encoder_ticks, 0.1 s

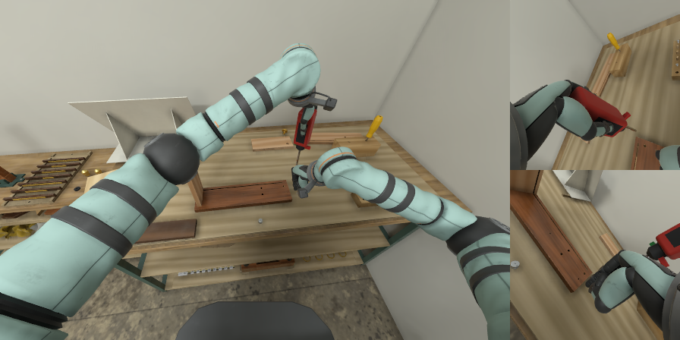R joints 47 50 -43 122 72 -97 77, 461 -129 143, -1 0 -100, 94 34 -1, 0, tips 18 37 67, 15 41 105, 5 37 62. L joints 92 5 -42 58 77 -97 60, 563 -143 296, -2 -3 -100, -86 51 1, 35, tips 16 -15 104, 20 -63 105, 3 -64 105. Torso joints 296. Base. Head 0 42. Camera 117 4 585, 69 0 -72, 0 -100 0
2588,2617,1564,3439,2868,941,2928,0,18,37,67,15,41,105,5,37,62,3090,2101,1576,2705,2928,947,2735,35,16,-15,104,20,-63,105,3,-64,105,296,0,0,2048,2047,2525

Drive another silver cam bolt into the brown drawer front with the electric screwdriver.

2591,2614,1561,3444,2868,934,2937,0,17,38,67,15,41,105,6,37,62,3086,2109,1577,2723,2931,937,2745,20,21,-61,81,17,-32,93,3,-48,99,296,8,-54,1993,2047,2526
